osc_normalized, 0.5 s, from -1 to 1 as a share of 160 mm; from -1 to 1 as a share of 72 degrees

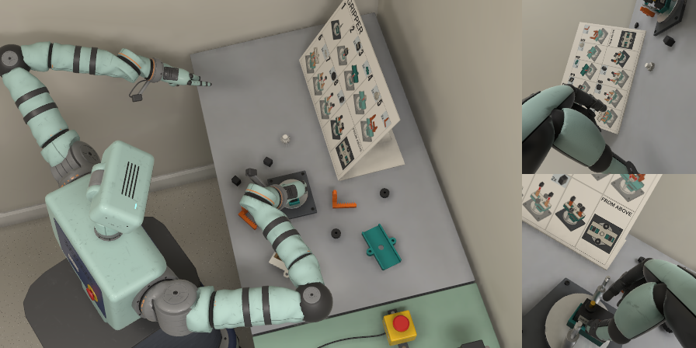R 522 -93 67, 16 33 -93, 92 -38 2, 18, tips 13 18 105, 13 60 105, 5 37 62. L 478 302 153, 45 8 -89, -64 73 -26, 61, tips 13 11 103, 13 -89 104, 5 -37 63. Base. Camera 74 -784 1838, 21 40 -89, 81 -59 -7

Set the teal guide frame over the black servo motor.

[0.037, -0.242, 0.411, -0.075, -0.054, 0.047, 0.56, 0.000, 0.000, 0.000, 0.000, 0.000, 0.000, 0.000, 0.000, 0.000, 0.001, 0.002, -0.001, 0.000, 0.000, 0.000, -0.50, 0.000, 0.000, 0.000, 0.000, 0.000, 0.000, 0.000, 0.000, 0.000, 0.000, 0.000, 0.000]
